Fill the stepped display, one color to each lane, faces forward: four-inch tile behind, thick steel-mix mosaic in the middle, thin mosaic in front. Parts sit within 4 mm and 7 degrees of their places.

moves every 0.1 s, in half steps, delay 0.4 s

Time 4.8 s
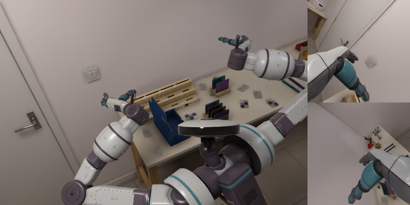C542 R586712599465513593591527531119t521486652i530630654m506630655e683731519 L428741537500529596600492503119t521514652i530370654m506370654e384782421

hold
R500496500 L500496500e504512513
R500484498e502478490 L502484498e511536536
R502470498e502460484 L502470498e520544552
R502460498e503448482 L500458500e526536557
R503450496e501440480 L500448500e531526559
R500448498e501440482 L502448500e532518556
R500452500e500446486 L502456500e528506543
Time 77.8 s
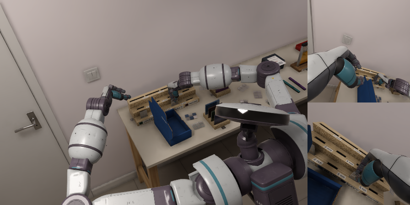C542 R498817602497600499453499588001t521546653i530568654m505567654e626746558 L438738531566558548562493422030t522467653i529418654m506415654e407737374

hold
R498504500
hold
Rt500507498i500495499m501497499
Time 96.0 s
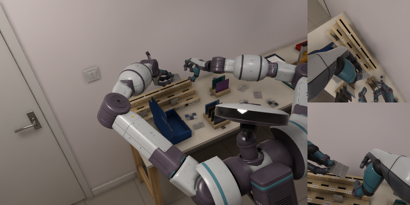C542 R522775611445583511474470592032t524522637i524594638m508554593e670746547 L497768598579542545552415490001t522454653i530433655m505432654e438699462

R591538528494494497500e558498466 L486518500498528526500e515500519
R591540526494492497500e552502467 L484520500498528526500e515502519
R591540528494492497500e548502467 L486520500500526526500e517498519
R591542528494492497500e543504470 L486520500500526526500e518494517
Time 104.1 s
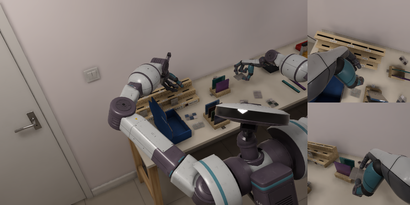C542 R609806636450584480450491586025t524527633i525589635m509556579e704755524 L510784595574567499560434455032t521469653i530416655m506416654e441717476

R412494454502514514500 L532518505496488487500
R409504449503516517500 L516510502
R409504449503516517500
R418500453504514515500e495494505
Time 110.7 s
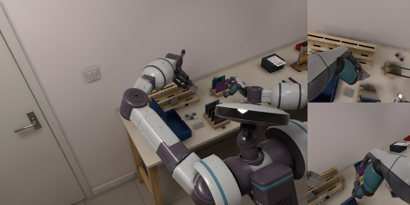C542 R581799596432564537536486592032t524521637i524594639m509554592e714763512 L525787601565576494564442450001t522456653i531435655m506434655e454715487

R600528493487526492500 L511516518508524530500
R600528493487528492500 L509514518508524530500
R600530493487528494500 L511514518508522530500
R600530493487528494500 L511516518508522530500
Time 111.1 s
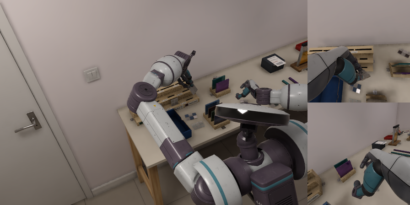C542 R604806595443570543554493584032t524521637i524594639m509554592e722755502 L526791605545589489565459436001t522456653i531435655m506433655e464711492

R600530495487528492500 L514518516508522530500
R598528495485528492500 L512520516508522530500e528510516
R598528495485528492500 L510524516508522530500e524516516
R594530496487526492500 L506540515506520525500e522524518
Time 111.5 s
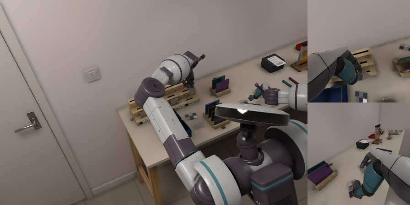C542 R626813594455577546569497572032t524521637i524594639m509554592e727748493 L527795609522597488559477423001t522456653i531435655m506433655e473709496

R587534497487526494500 L502552512505518523500e510540516
R560544503487526494500 L503550509503512517500e506538513
R529552509489524492500 L501538506502508510500
R509548509491518495500 L499520504
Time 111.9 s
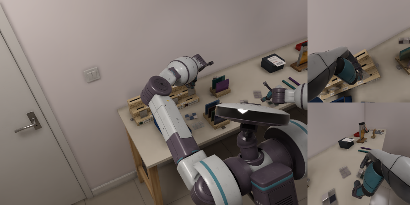C542 R648819593469583546583500556032t524521637i524594639m509554592e730742487 L529800613499600491548493413001t522456653i531435655m506433655e480711500

R499536508495512495500
R495518503498506498500 L498498498502500500500
hold
hold
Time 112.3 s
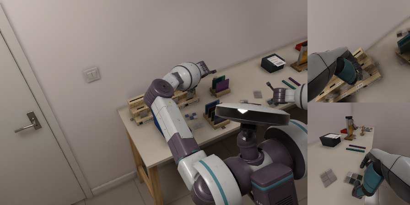C542 R660829593480588543591501540032t524521637i524594639m509554592e730743489 L528809614487599494541500409001t522456653i531435655m506433655e482717503

hold
L500500502
R497502504 L499502506500498500500
R497504506 L497506508500496498500
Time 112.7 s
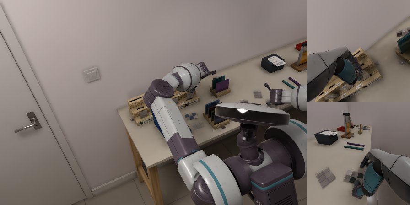C542 R660833594483589542593500537032t524521637i524594639m509554592e728747493 L528809614487599495541500409001t522456653i531435655m506433655e482718503

R497504506 L497508506
R495504503 L497510506
R495502503 L497510504
R497502506 L500510502
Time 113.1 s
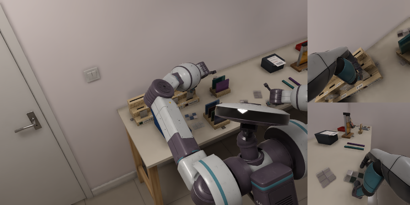C542 R660833594483589542593500537032t524521637i524594639m509554592e728748493 L528809615487599495542500409001t522456653i531435655m506433655e482718503

R497504508 L504504503
R495506507 L506502503
R495506505 L500506500503500496500
R495504505 L495508495503500492500t502484495m501506497
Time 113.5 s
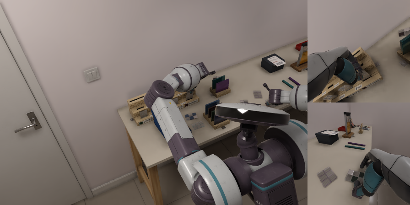C542 R659834595483589542593500537032t524521637i524594639m509554592e727749494 L527812616488599494543500410001t522456653i531435655m506433655e483720504

R495502503 L493508495504500490500
R495500503 L490508496504500490500
R497502504498500498500 L493510495504500490500
R497504504 L495510495504500490500
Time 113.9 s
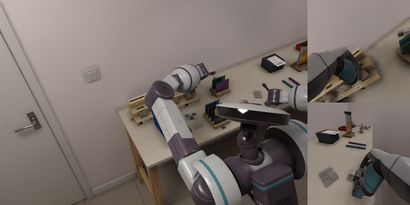C542 R658835597483589542593500537032t524521637i524594639m509554592e726751495 L528813616490599495543500410001t522456653i531435655m506434655e482721504

R495504505 L494510497503500492500e485502494
R495504505 L494510497503500494500
R497506506 L496508497503500496500
R497506506 L498506500
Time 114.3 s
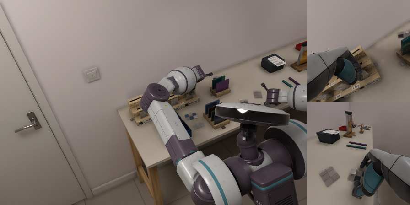C542 R657835598484590541593500537032t524521637i524594639m509554592e726752496 L526815615497600498543500410001t522456653i531435655m506434655e477723502

R498508502 L500508500
R500510500 L500508500
R502510500
R500510502
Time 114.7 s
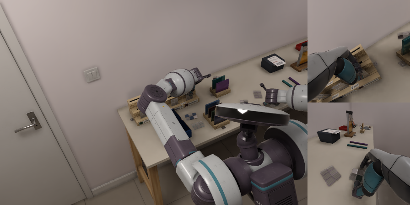C542 R656836599484590541593500537032t524521637i524594639m509554592e725753498 L526817615500600500542500409001t522456653i531435655m506434655e474723501

R500508502
R500504500500498500500
Rt499500500
hold
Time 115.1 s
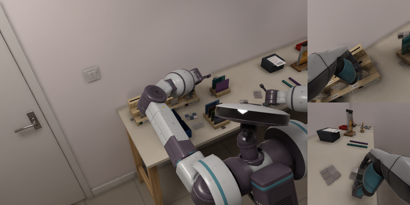C542 R656838599484590541593500537032t524521637i524594639m509554592e724754498 L526817615500600500542500409001t522456653i531435655m506434655e474724501

Rt499501499i500500499 Lt502485496i499510496m500505498
Rt500505497i501496497 Lt501493498i499505498m500502499
Ri501495497 L500502502t500501500i500499500m500499500
Rt500504498 L500500502
R498502502t500502499i501497499 L500500500t500501500m500499500
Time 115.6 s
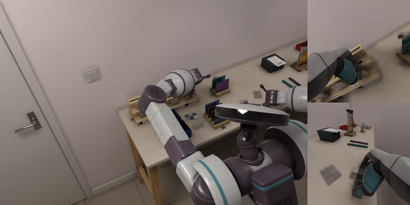C542 R656839599484589541593500538032t524522636i524594638m509554592e724754498 L526817615500600500542500409001t522456653i531435655m506434655e474724501

Rt500498502 L500496498i500499500m500499500
Rt500500502i500496499m500500499 L500488498t500502500i500498500m500498500
Rt500503501i500494498m500499496 L500476498t500506500i500492500m500494500
Rt500502500i500497499 L502464498498498498500t500509500i500486500m500490500
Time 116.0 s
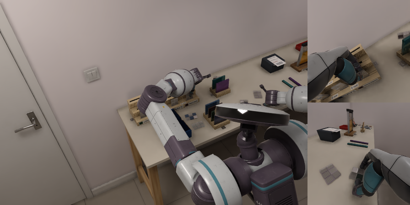C542 R656839599484590541593500538026t524526633i525590636m509554592e724754498 L526817615500600500542500409005t522458653i531433655m506432655e474724501

R500502500t500504497i500496499m500500496 L501454496496492489500t500510500i500486500m500488500e493476491
Rm500500496 L497444493495486483500t500508500i499489500m500489500
L494446489493482477500t500504500
Rm500501497 L490462484492480474500t500501500
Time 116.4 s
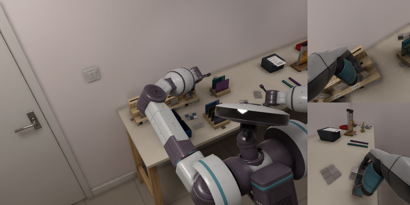C542 R656839599483590541593500538025t524525635i525588635m509554590e724755498 L526813615501600500543500410012t522461653i531429655m506428655e473723500

R500498500t500504498i501495499m500501498 L488468484490480472500t500499500
R500494500 L486472484490478472500
R500484500502498502500t500505498i501493498m500501497 L487476482490478472500e469502481
R502468500504494503500 L487474480490478472500t500499500e467502479
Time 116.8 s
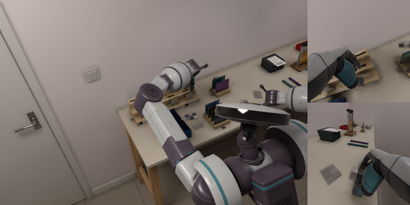C542 R656839599484589541593500538024t524526634i525588635m509554586e724754498 L526802612515599497552489415034t521470653i530416655m506416655e470718498

R494452499506488503500t500505499i501492498m500500497 L487472478490478472500e467508481
R484438500509480505500m500500497 L487474480490480472500e467506479
R458446498511474506500 L487478480490480472500
R429456499513472506500 L487474480492478472500
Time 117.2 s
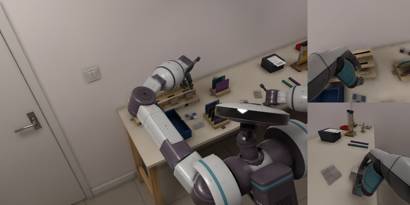C542 R656837599482589542592500539025t524527633i525589635m509555583e725754498 L524797609536593494561472426033t522469653i530415655m506416655e463719494

R409472498513472508500 L487484478490478472500m499500500
R403472501513472508500 L487478482490480472500
R403472501513472506500 L487476482490480472500
R403472501513472508500 L487476478490478472500
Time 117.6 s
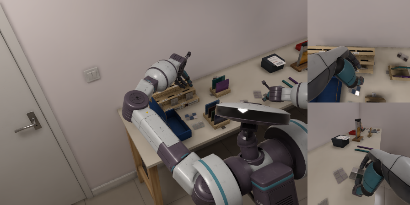C542 R649825599473585545585500553025t524527634i525588636m509555579e728747493 L522790604555584496565454439033t522468653i530415655m506415655e455720489

R403472499513472508500 L490476476490478470500
R401472499515472508500 L491480478492480470500e466512472
R401472501515472508500e481522529 L504492486492480472500
R403472501513472508500 L523506493492480476500
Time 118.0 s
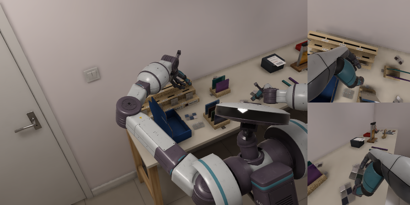C542 R627818599459579545572497569025t524527634i525588636m509555579e726750496 L520785600571570501562437453033t522468653i530415655m505416655e447723483

R398468504513470508500 L533514499493486481500
R400474503513472508500 L530518503496492485500
R402472503513472508500 L518512503497494491500
R401472501513472508500 L506504501
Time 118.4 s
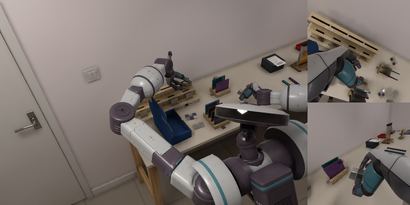C542 R606812599447573543557493582025t524527634i525588636m509555579e722756502 L521781596583554510554422468033t522468653i530415655m505416655e440726477

R403472501515472508500
R402472503515472508500e460528538
R402472503513472508500e457524540
R400472503513472508500e453526541
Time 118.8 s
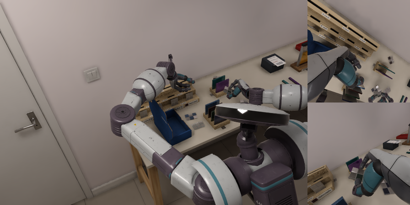C542 R583805599434566537538487591025t524527634i525588636m509555579e716762510 L526783597587547514549417474033t522468653i530415655m505416655e440730478

R402474503513474506500
R404472503513474506500
R420476504511478508500
R445484504507484505500
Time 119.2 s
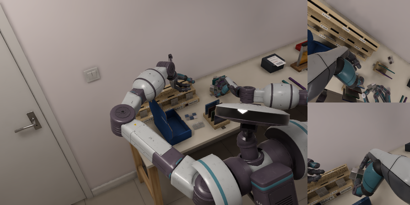C542 R561799599424559528519479596025t524527634i525588636m509555579e707769519 L526783596587547514549417474033t522468653i530415655m505416655e440730478

R471492502504490503500
R490496500
R500500500
hold
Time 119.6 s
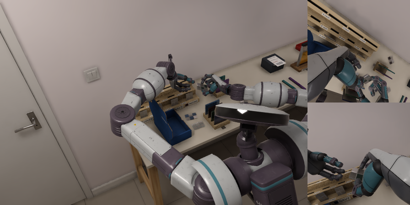C542 R541793599418553519503471596025t524527634i525588636m509555579e696775527 L526783597587547514549417474033t522468653i530415655m505416655e440730478

hold
L500500500
L504502501t500497500i500504500m500503500
L512510500496496499500t500495500i500507500m500506500
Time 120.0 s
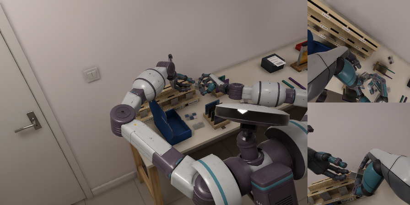C542 R539792599417553517501470596025t524527634i525588636m509555579e694776529 L526783596587547514549417474033t522468653i530415655m505416655e440730478

L520518499492494497500
L526520502492494497500t500496500i500507500m500506500
L526516504494496499500t500496500i500507500m500506500
L526512504t500496500i500507500m500506500
L522510503t500496500i500507499m500506499e512500512
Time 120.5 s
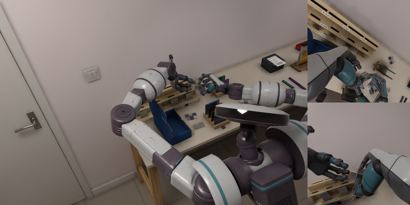C542 R539792599417553517501470596025t524527634i525588636m509555579e694776529 L528785596587547514549416476025t522465653i530420655m505419655e441730479

Re500494500 Lt499496500i500507499m500506499e503496507
L502502498t499496500i500507500m500506500
Lt500495500i500501500m500505500
Lt500499500i500499499m500505500
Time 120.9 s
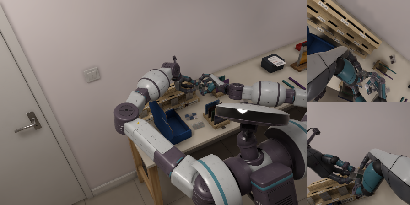C542 R539792599417553517501470596025t524527634i525588636m509555579e694776529 L534788597587546515549415480013t522460653i530428655m505426655e444732482

Lt500494498i500505498m501501499
Lt501488496i500510497m501502498
Lt502482494i499514496m501504497
hold
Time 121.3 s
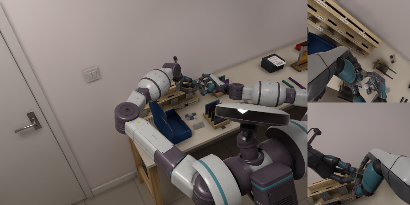C542 R539793599417553517501470596025t524527634i525588636m509555579e694775529 L534789597587547515549415480006t521458654i530432656m505432655e444731482

Rt501504499i501495499 Li499513495m500506497
Rt500501500i500499500
Rt500499500i500501500 Lt501483495
hold
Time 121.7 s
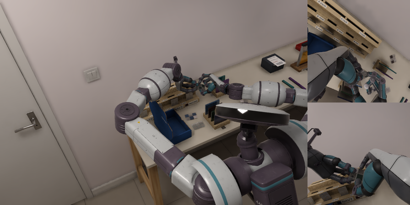C542 R539792599417553517501470596025t524526634i525588636m509555579e694775529 L534789597587547515549415480004t522457653i530433655m506432654e444731482

Rt500499500i500502500
Rt500498500i500502500
Rt498496503i499504500
Rt499494505i499505503m500499505
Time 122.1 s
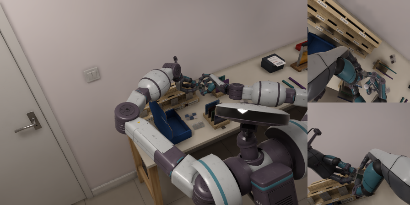C542 R539792599417553517501470596026t524526634i525588636m509555579e694775529 L534789597587547515549415480003t522457653i530434655m506432654e444731482

Rt498495505m500498509
Rt500499501m500498509
Rt501502498m500500508
hold
